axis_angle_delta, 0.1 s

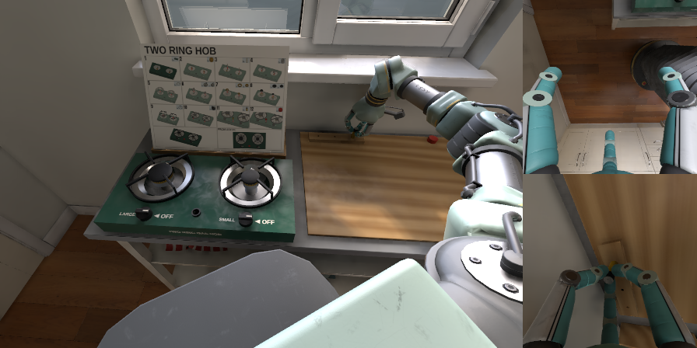R 535 -618 60, 24 -14 -96, -23 95 -19, 9, tips 0 -11 146, 10 6 147, -12 7 146. L 419 368 287, 0 0 -100, 0 -100 0, 142, tips 0 82 147, 71 -41 147, -71 -41 147. Base. Head -25 49. Camera 96 -34 561, 59 -28 -75, -43 -90 0

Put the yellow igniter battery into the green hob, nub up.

right position: 0.0 0.0 1.0; gripper: 0.0; thumb: 0.0 1.1 -0.6; index: -1.6 -0.9 -1.0; middle: 1.6 -0.9 -0.9
left position: 0.0 0.0 0.0
base: 0.0 0.0 0.0
